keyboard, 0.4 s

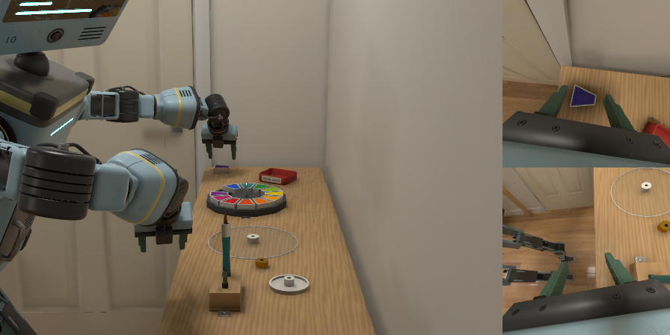R -182 522 1352, -11 77 63, 98 -1 18, 68. L -97 560 2268, 6 85 53, 99 1 -13, 68. Base. Camera 621, 0 26 97, 100 0 0

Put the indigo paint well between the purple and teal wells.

L> f16 s1
